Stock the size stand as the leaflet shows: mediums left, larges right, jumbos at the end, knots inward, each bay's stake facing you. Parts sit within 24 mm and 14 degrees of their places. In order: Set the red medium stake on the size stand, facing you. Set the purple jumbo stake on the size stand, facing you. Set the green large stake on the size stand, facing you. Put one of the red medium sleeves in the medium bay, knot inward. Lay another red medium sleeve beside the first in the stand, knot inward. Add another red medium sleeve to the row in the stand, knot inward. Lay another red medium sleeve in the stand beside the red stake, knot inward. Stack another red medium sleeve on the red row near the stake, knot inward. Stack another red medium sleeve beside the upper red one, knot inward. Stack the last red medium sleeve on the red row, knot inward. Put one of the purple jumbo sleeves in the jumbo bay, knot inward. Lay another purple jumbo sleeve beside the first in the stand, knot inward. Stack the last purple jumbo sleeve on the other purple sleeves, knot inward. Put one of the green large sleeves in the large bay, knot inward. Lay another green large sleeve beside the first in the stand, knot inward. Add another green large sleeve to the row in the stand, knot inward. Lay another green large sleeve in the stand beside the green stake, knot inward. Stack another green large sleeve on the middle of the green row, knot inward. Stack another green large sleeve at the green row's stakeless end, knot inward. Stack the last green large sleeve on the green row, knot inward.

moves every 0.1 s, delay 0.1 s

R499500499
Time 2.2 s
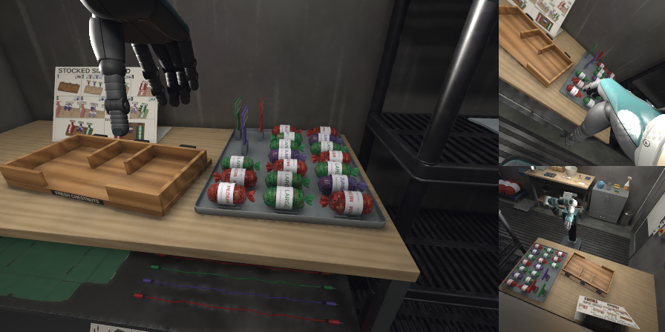C528 R465516326500600499510501600096t515488623i521606624m504606625r487607622l472604602e540490279 E505528

R499499499
R499495499e500496500
R499491499e500491500
R499486499e500486501
R499483499e500483501
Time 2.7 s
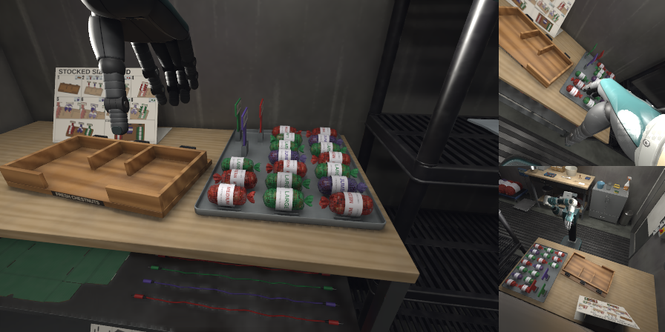C528 R465516326500600499510501600096t515488623i521606624m504606625r487607622l472604602e540489278 E505528

R500479499e500480501
R500476498e500478500
R499472498e498477499
R499474499e498478500
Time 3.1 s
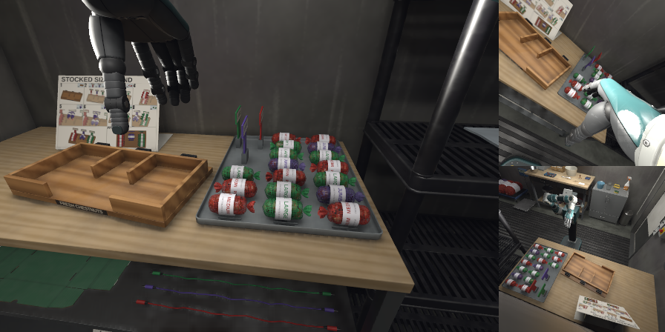C528 R465515326500600499510501600096t515488623i521606624m504606625r487607622l472604602e539488278 E505528

R499476499e499478500
R499478499e500478501
R499477499e500478501
R499478499e500478501
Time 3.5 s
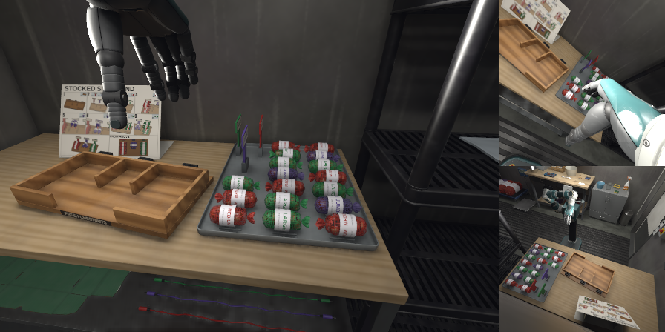C528 R465514326500600499510501600096t515488623i521606624m504606625r487607622l472604602e539488278 E505528

R499477499e500478500
R499478499e500478500
R500479499e501479501
R500478499e500479501
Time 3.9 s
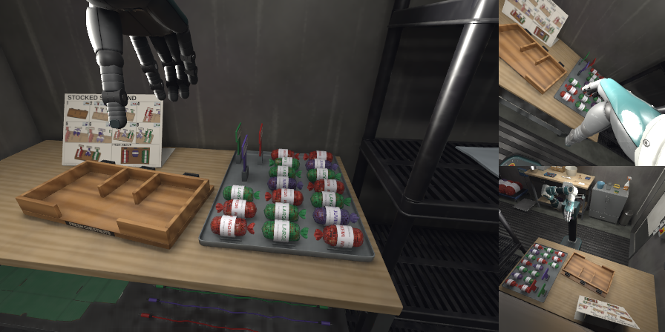C528 R465514326500600499510501600096t515488623i521606624m504606625r487607622l472604602e539488278 E505528

R499478499e500479501
R499478498e500478500
R499478498e500478500
R499478499e500479500
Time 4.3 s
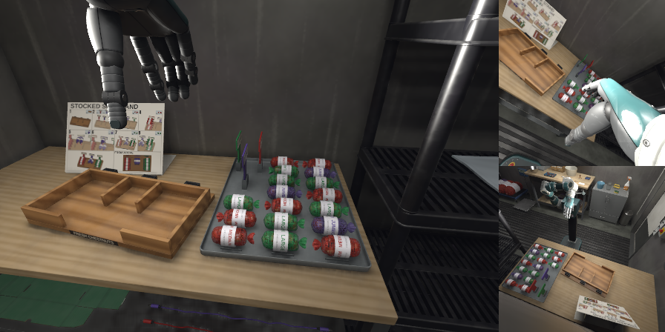C528 R465514326500600499510501600096t515488623i521606624m504606625r487607622l472604602e539488278 E505528

R499479499e500479501
R499478499e500479501
R499478499e500479501
R499478499e500479501
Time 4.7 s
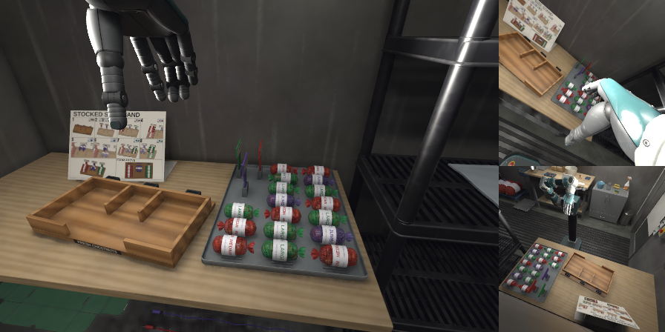C528 R465514326500600499510501600096t515488623i521606624m504606625r487607622l472604602e539488278 E505528

R499478498e500478501
R499478498e501478501
R499477499e500478500
R499478499e500479500
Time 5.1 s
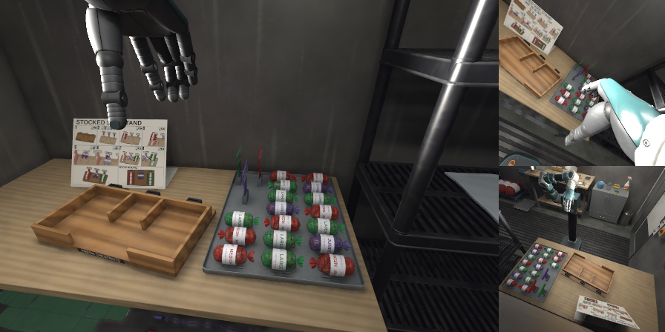C528 R465514325500600499510501600096t515488623i521606624m504606625r487607622l472604602e539488278 E505528

R499479499e500479500
R499479498e500479501
R500478499e501479501
R500478499e500479501
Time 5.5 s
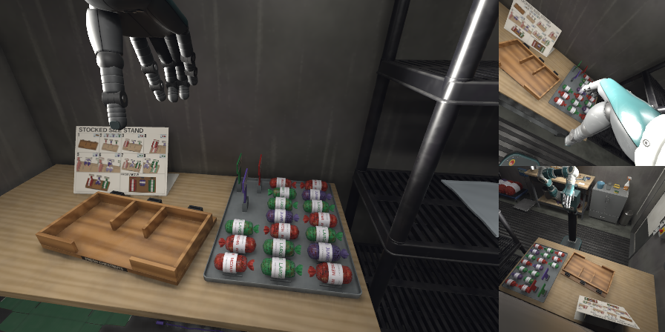C528 R465514325500600499510501600096t515488623i521606624m504606625r487607622l472604602e539488278 E505528

R499480499e501479501
R499483498e501479502
R499488498e502483502
R499492499e501490501
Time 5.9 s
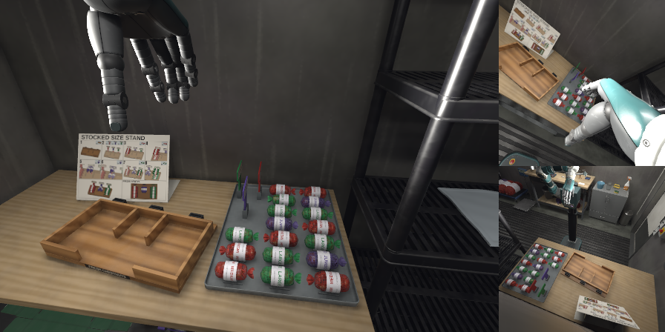C528 R465516325500600499510501600096t515488623i521606624m504606625r487607622l472604602e540489278 E505528

hold
hold
hold
B501500502
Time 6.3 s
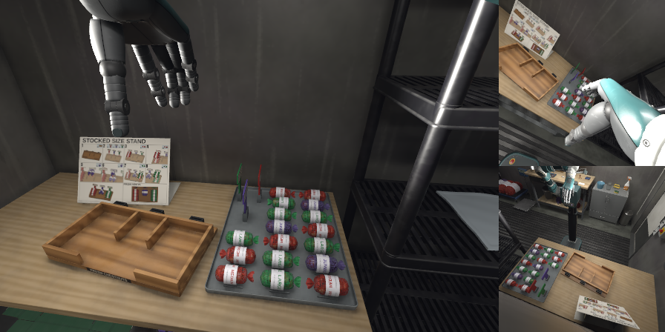C528 R465516326500600499510501600096t515488623i521606624m504606625r487607622l472604602e540490278 E505528

B503498508
B507496518
B511493530
B515491540
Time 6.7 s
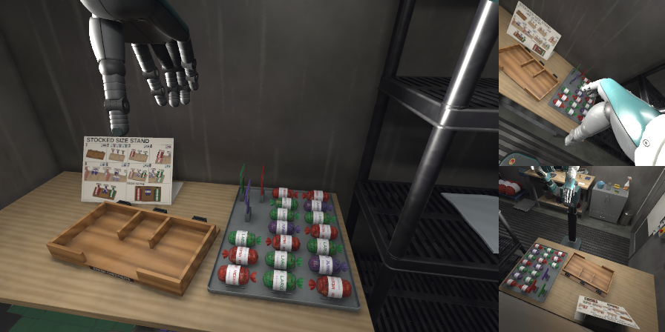C528 R465516326500600499510501600096t515488623i521606624m504606625r487607622l472604602e540490280 E505528

B518490548
B522488556
B524487563
B527486570
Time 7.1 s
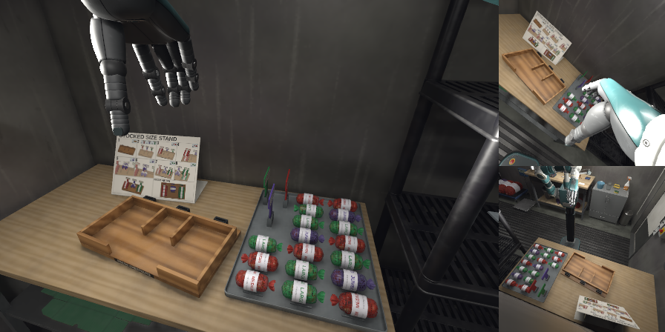C528 R465516326500600499510501600096t515488623i521606624m504606625r487607622l472604602e539490281 E505528

B529485576
B531484581
B532483584
B533483585
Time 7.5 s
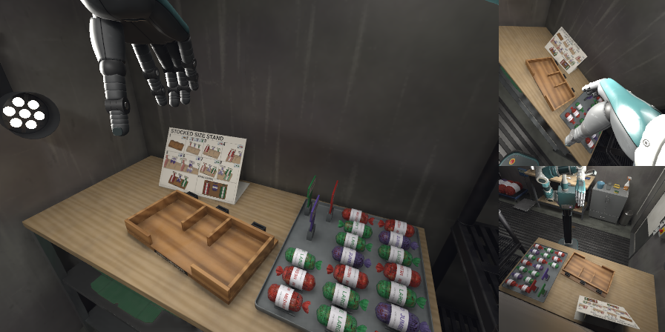C528 R465516326500600499510501600096t515488623i521606624m504606625r487607622l472604602e539490281 E505528

B534483586
B533483587
B533483585
B531484582
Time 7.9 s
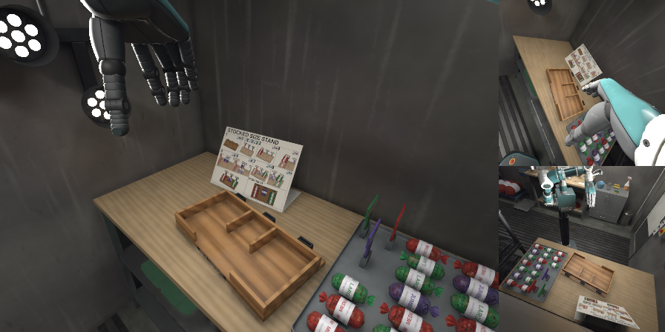C528 R465516326500600499510501600096t515488623i521606624m504606625r487607622l472604602e539490281 E505528

B530485578
B528486573
B525486567
B522487559
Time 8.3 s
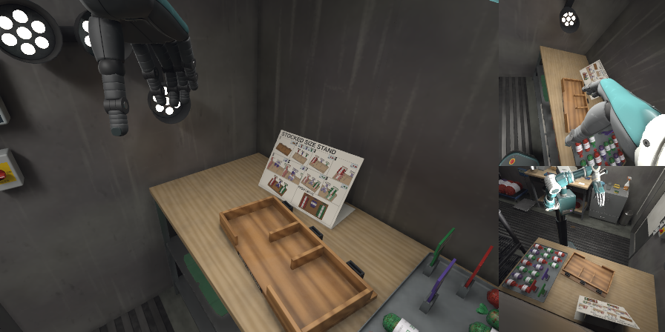C528 R465516325500600499510501600096t515488623i521606624m504606625r487607622l472604602e539490280 E505528

B519489551
B516491542
B513493533
B509495524
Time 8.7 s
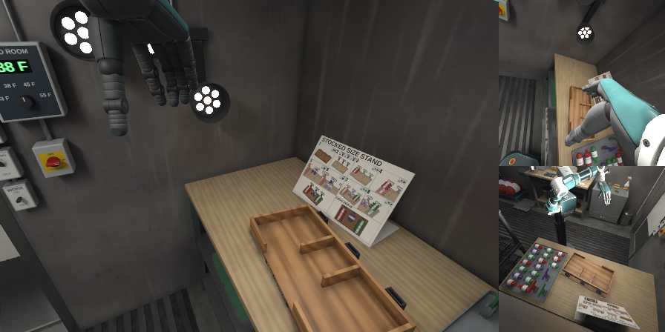C528 R465516325500600499510501600096t515488623i521606624m504606625r487607622l472604602e539490279 E505528

B505497514
hold
hold
hold
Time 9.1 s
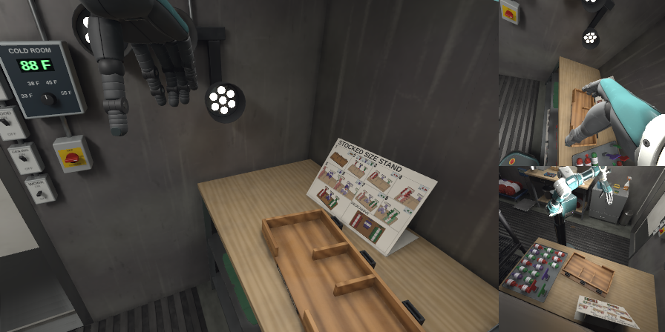C528 R465516325500600499510501600096t515488623i521606624m504606625r487607622l472604602e540489278 E505528

hold
hold
hold
hold
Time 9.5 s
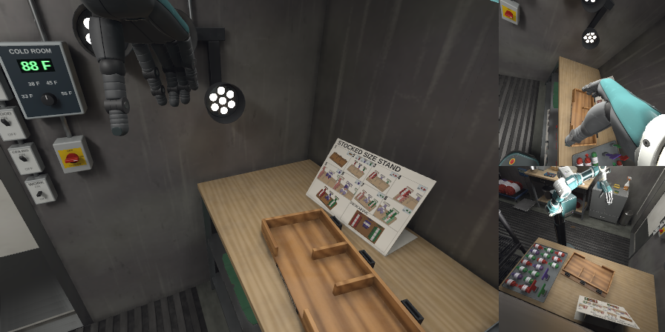C528 R465516326500600499510501600096t515488623i521606624m504606625r487607622l472604602e540490278 E505528

hold
E499500
E486505
E459513
E424525
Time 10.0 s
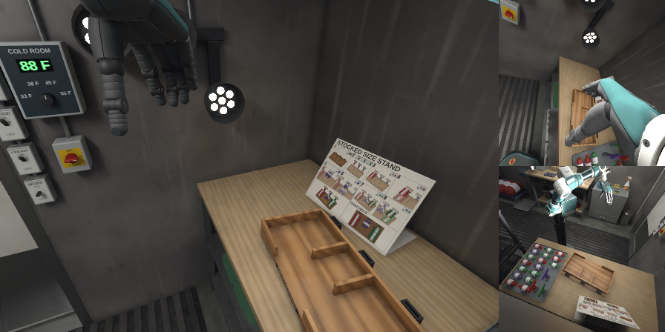C528 R463516325500600499508501600096t515488623i521606624m504606625r487607622l472604602e539489279 E504529

E390535
E365544
E353548
E354547
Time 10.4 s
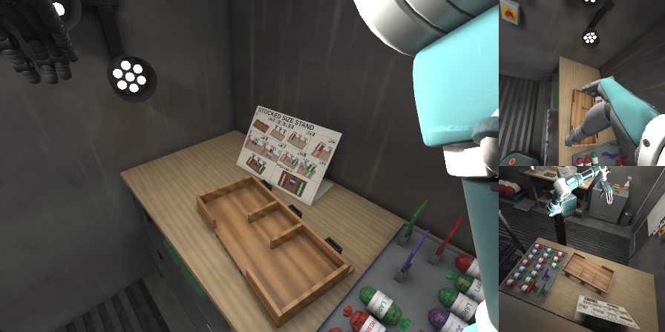C536 R426513304501600499465501594096t515488623i521606624m504606625r487607622l472604602e514487295 E479537

E370542
E399533
E436521
hold
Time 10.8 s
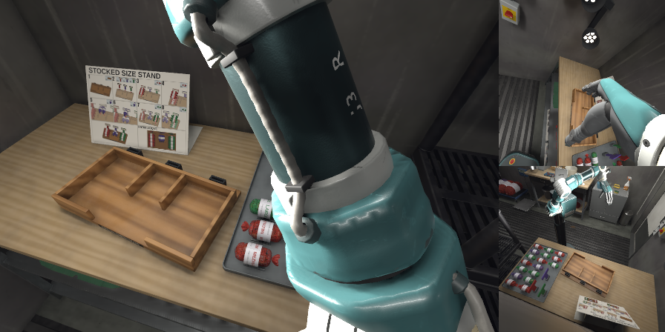C546 R399510262501600500423501564096t515488623i521606624m504606625r487607622l472604602e480484298 E449547

hold
hold
hold
hold
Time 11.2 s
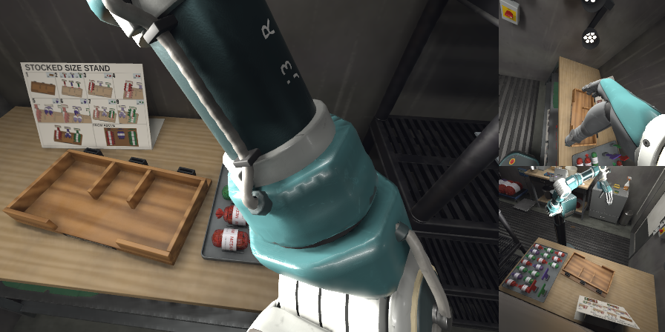C548 R397510255501600500418501558096t515488623i521606624m504606625r487607622l472604602e475484297 E445548

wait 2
Rr500499500
Ri501500500m501500500r500482501l500495503
Ri502500500r501452490l503467506
Ri502500500m502500500r502438461l507440489
Rr502458450l507444460
Rr501484463l502472455
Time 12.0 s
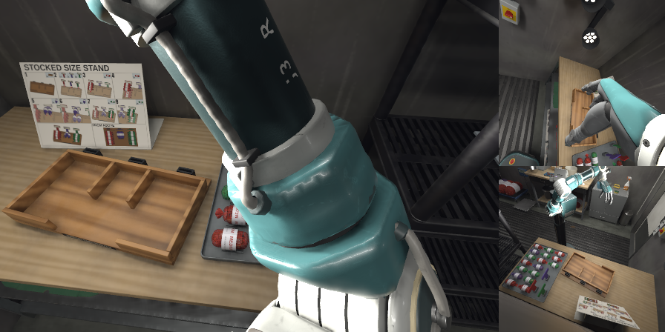C548 R397510255501600500418501558096t515488623i523605624m506606625r489546596l477553601e475484297 E445548

Rr501498482l501495473
Rl501501492
Rr500500495l501500498
R500501499499500500500r500500498l501500498
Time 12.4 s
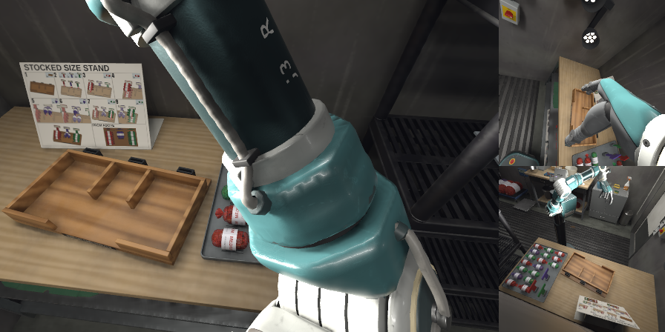C548 R397510255501600500418501558096t515488623i523606624m506606625r490540568l479538563e475484297 E445548

R498503500496500500500l500500498
R496507501490500500500r500501499e500506513
R494511503484500500500l500500499e501508520
R493515504478501500500e502512527
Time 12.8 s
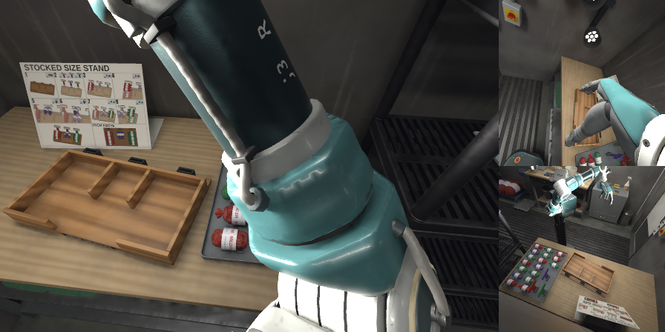C548 R396512255501600490418506557096t515488623i523606624m506606625r490540566l479538561e475486302 E445548

R492517505473502500500l500501499e503517533
R491518506467504499500e505522538
R490516508462506499500e507526542
R489514511457510498500e510531545
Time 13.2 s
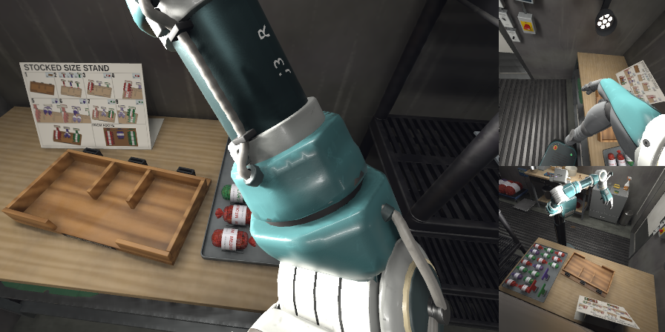C548 R392518256500588452421529553096t515488623i523606624m506606625r490541566l479539560e477493316 E445548

R489511517452513497500e514537548
R488509524448517496500e518542548
R486507535445522495500e523546547
R484507548443526493500e527549544
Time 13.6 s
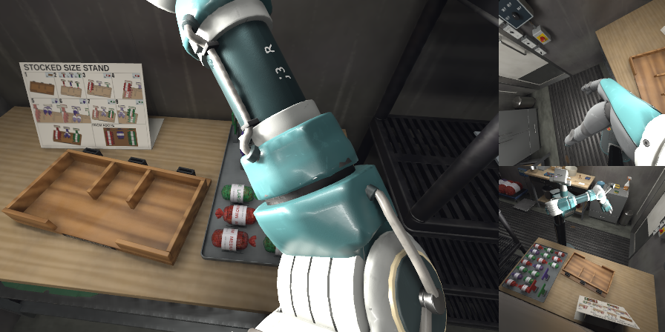C548 R387520263488538408432564536096t515488623i523606624m506606625r490541566l479539560e485509334 E445548

R484511563442530491500e532551540
R486519577442533489500e537551534
R490530590443536487500e541549528
R497543599445539486500e545549523
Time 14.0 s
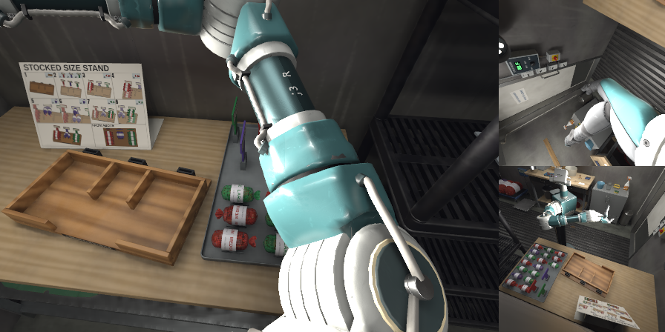C548 R379523291448467421450587497096t515488623i523606624m506606625r490541566l479539560e499529348 E445548

R507557604448540485500e546545517
R519570604451541485500e547539511
R532579598455541485500
R544586588459540484500
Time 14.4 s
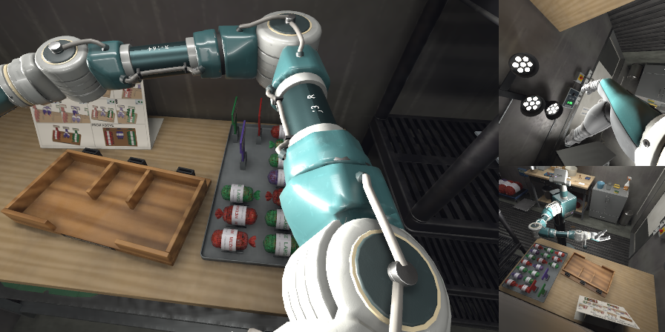C548 R381547336413450496456580460096t515488623i523606624m506606625r490541566l479539560e518545353 E445548

R553586575463537485500
R558582561468535486500
R559574547474531486500
R556563534479527487500
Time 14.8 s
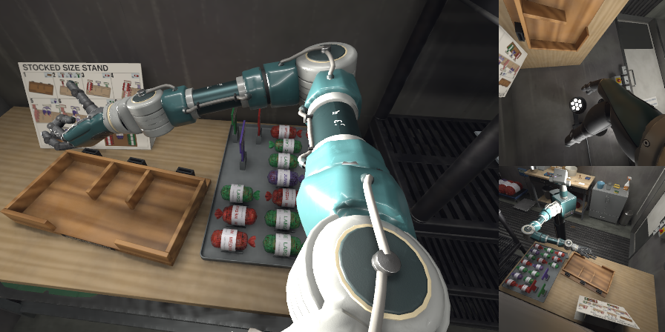C548 R403583368421482558447566448096t515488623i523606624m506606625r490541566l479539560e534553351 E445548

R549551523483522490500
R539538515487517492500
R526524508492511495500
R513511503
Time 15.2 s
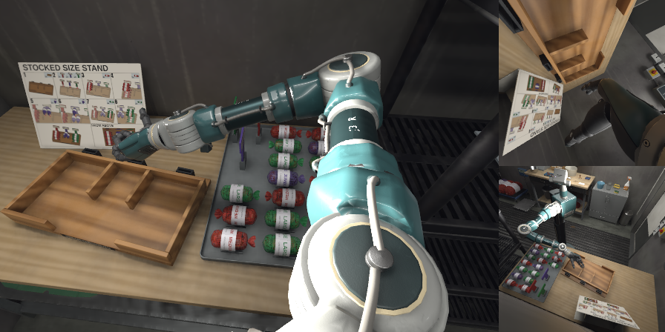C548 R422603379440508580441562449096t515488623i523606624m506606625r490541566l479539560e541554349 E445548

R504503500499502499500
R500499499
hold
hold
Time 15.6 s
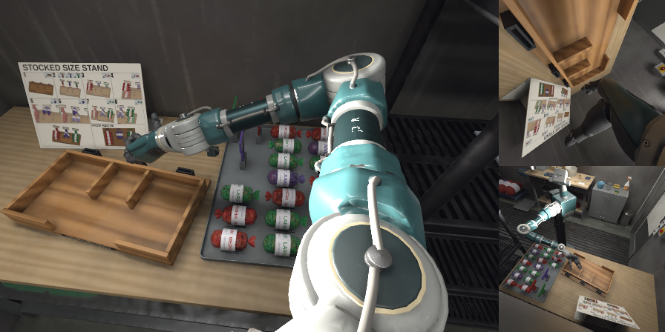C548 R424605379443510581440562450096t515488623i523606624m506606625r490541566l479539560e542554349 E445548

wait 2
R500498497
R500497497
hold
R501499498
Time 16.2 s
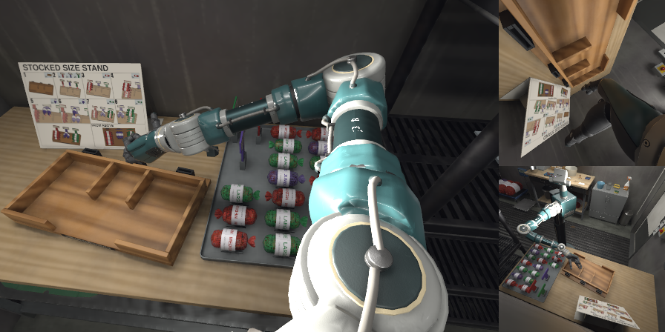C548 R424605379442510581440562450096t515488623i523606624m506606625r490541566l479539560e542554349 E445548

hold
Rt500502501i500495501m500498500
R505499502498503500500t500507501i500489501m500492500
R512498507495506500500t500511501i500486501m500488500
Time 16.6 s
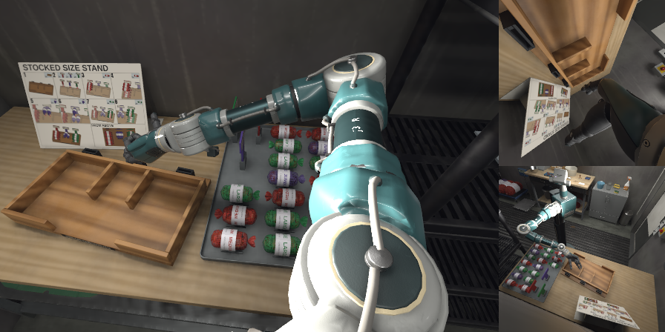C548 R425605379444511582439562450096t515491624i523599625m506603625r490541566l479539560e542554349 E445548

R522497516491512500500t500512501i501488500m500488500
R532497523488517500500t500512500i501489500m500488500
R542495532483522501500t500512500i500489500m500488500
R550495538479525501500t500512500i500489500m500488500
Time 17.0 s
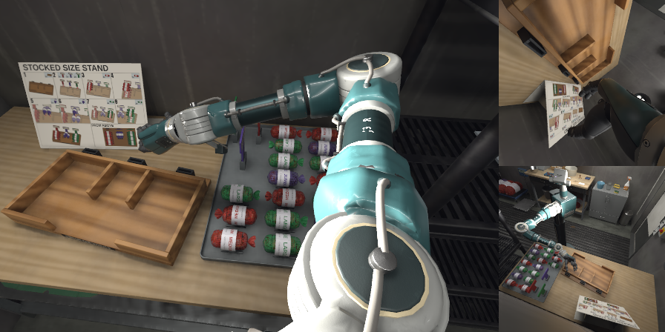C548 R438604389462526589429553454064t515506624i524583626m506587625r490541566l479539560e549553347 E445548

R555494543477527502500t500512500i500488500m500488500
R556495544476527504500t500510500i500488500m500488500
R557495545475526505500t500509500i500494500m500488500
R557495545475525506500t500509500i500495500m500495500
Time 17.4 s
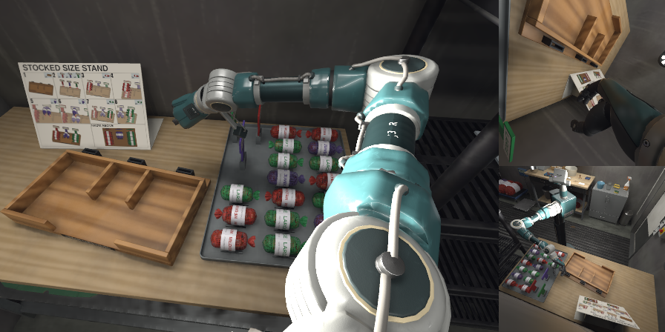C548 R462604407493554584412536469036t515520625i524570626m506571625r490541566l479539560e558552342 E445548

R558495545475524508500t500503500m500496500
R558495545476523509500t500504500
R558496545476522510500t500504499i500497499m500496499l500500499
R557497544477521511500t500502500i500500499m500499500l501500500
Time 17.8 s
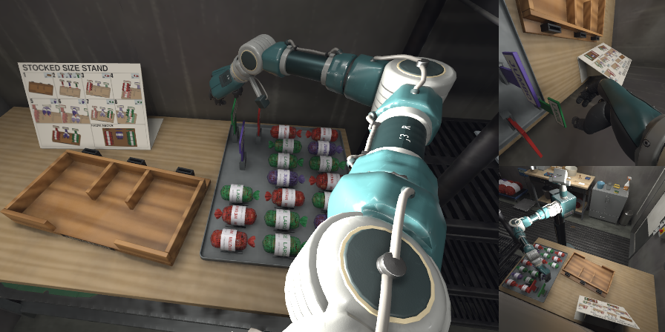C548 R486603425508580560402517490026t515526624i524566625m506567625r490541566l478539560e560552341 E445548

R551500539480518511500i500501500
R543505532484514510500
R532508523489510508500
R522510515493507505500
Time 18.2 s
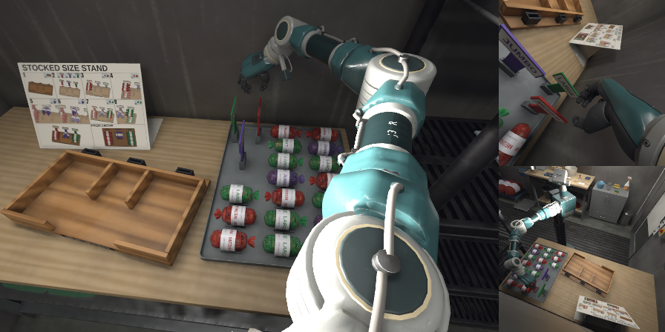C548 R503606439505593537400502508026t515526625i524568625m506567625r490541566l479539560e553552345 E445548

R512509506497503503500
R504508500499501501500
R501504498
hold
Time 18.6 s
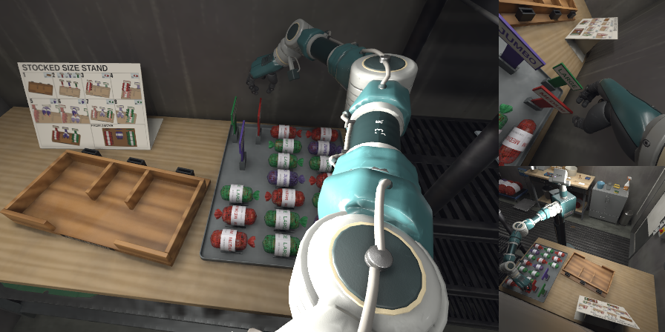C548 R507609441503594534401500511026t515526625i524568625m506567625r490541566l479539560e550553346 E445548

hold
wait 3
R500499496
hold
hold
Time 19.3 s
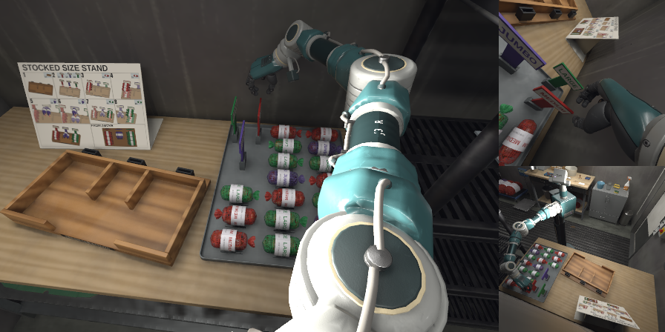C548 R506609441504594534401500511026t515526625i524568625m506567625r490541566l479539560e550553346 E445548

hold
R498498489
R496499480
R496504474
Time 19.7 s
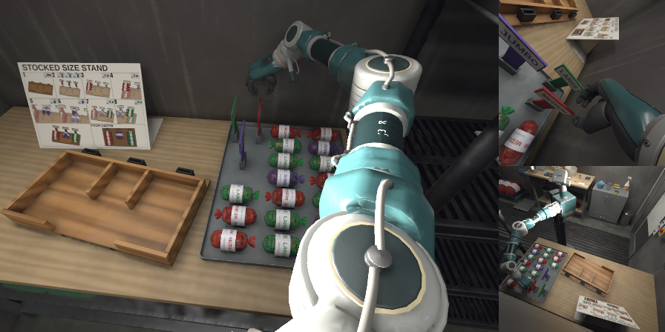C548 R506609437504594534401500511026t515526625i524568625m506567625r490541566l479539560e555553344 E445548

R496511474
R497520482
R498524492
R499522497
